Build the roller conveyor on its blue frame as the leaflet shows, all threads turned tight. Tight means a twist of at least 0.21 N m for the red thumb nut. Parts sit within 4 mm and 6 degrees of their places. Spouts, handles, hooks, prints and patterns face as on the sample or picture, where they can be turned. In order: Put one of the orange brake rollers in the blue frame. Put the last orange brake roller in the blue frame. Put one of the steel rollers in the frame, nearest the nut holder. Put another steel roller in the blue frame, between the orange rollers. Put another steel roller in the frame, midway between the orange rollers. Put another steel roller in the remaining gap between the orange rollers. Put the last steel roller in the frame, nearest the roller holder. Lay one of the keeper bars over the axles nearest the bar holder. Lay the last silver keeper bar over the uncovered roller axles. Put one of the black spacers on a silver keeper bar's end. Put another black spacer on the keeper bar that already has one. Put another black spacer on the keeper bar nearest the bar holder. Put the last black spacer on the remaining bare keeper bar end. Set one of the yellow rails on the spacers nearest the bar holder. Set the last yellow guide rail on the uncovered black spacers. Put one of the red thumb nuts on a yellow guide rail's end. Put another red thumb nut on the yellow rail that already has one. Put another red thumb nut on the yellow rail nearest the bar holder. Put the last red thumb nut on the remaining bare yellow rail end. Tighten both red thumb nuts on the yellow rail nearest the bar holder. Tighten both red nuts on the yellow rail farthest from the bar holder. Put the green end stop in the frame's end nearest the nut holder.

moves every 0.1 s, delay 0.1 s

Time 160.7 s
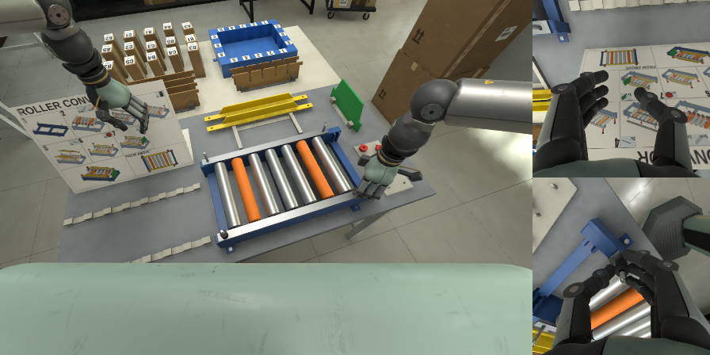C559 R579646329498600493467493406016t500484644i523511646m500517647r477512646e633543294 L402618368500600502402501480038t500529645i523473647m500473647r477473646e383523299 E500560

hold
Rt500502500m500496499
R500500499t500501500m500500501
R500499499t500499500i500501500m500501500r500501500
hold
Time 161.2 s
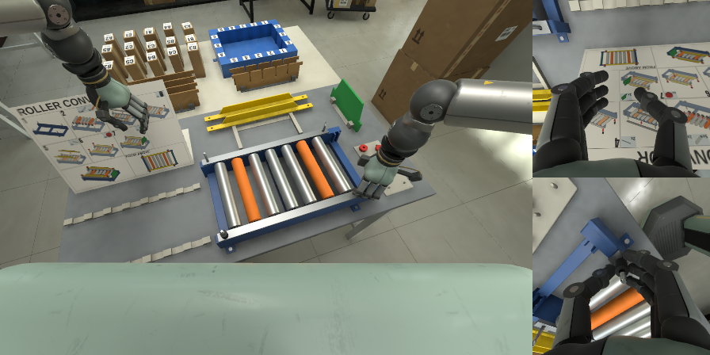C559 R578646329498600494467493406017t500483645i523511646m500518647r477512646e633543294 L402618368500600502402501480038t500529645i523473647m500473647r477473646e384523299 E500560

R500498499t500499500i500502500m500501499r500502500
R500497499t500498500i500502500r500502500
R500492499t500495500i500506500m500505500r500506500
R501485499t500493500i500510501m500506500r500509501
R504477502i500509501m500504500r500508501
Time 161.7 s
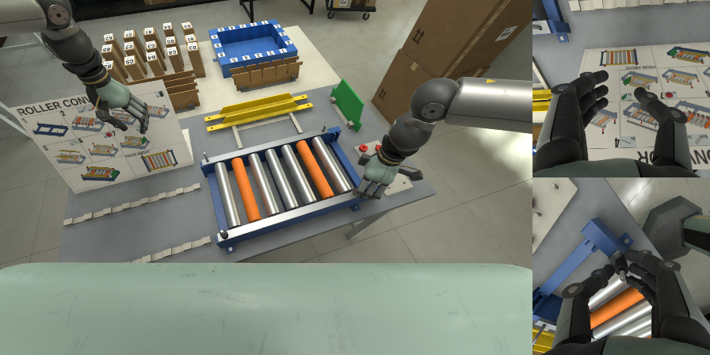C559 R578645329497600494467493406022t500481645i523514646m500520647r477515646e633542294 L402618368500600502402501480038t500529645i523473647m500473647r477473646e383523299 E500560

R509474506500503500500e504489493
R518479513501516500500i500503500r500503500e504490491
R525489518501530500500t500499500
R530497522501537499500
R532503524501540499500
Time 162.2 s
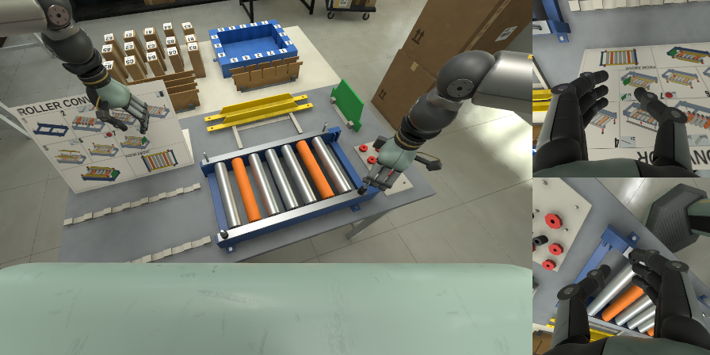C559 R586634335496600495445494416031t500475645i523523647m500524647r477523646e636538288 L402618368500600502402501480038t500529645i523473647m500473647r477473646e384523299 E500560

R532507524501541499500
R531508523501541498500
R530508522500541498500e497502506
R530508523500542498500
R530508524501541498500
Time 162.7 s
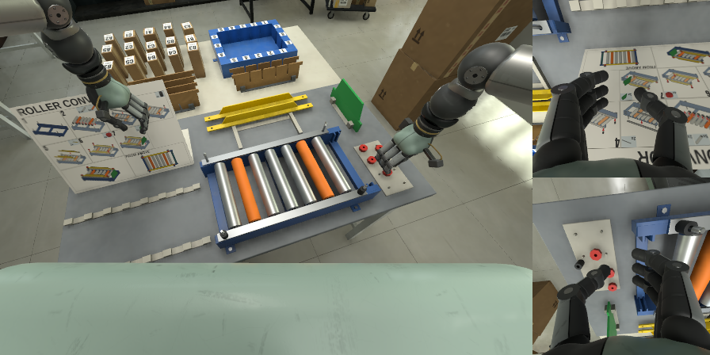C559 R603638348496600499402496479032t500475645i523523646m500524647r477524646e637542288 L402618368500600502402501480038t500529645i523473647m500473647r477473646e383523299 E500560

R531510524501540498500
R530513523500540499500
R529516522500539499500
R525522519500529499500
R520527516500518499500
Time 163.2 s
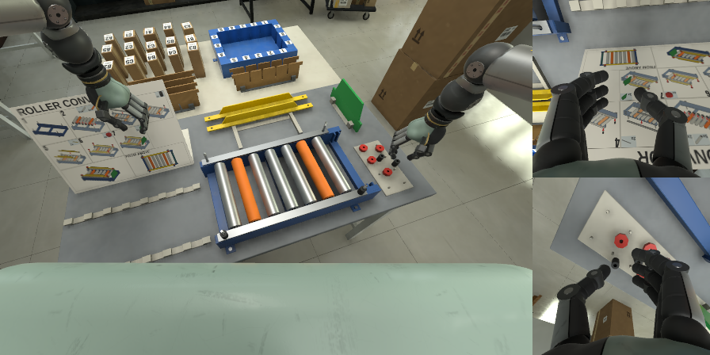C559 R620645362499600500415499553032t500475645i523523646m500524647r477524646e633546294 L402618368500600502402501480038t500529645i523473647m500473647r477473646e383523299 E500560

R512524508500509499500e489510516
R504516502
R500507500
hold
hold
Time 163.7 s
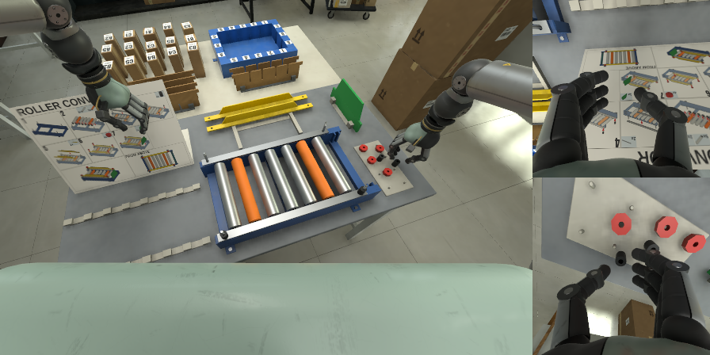C559 R626656366500600499426500567032t500475645i523524646m500524647r477524646e629551300 L402618368500600502402501480038t500529645i523473647m500473647r477473646e383523298 E500560

hold
R500503499
R500508498
R499512498
R499513499t500502500i500499500m500498500r500499500
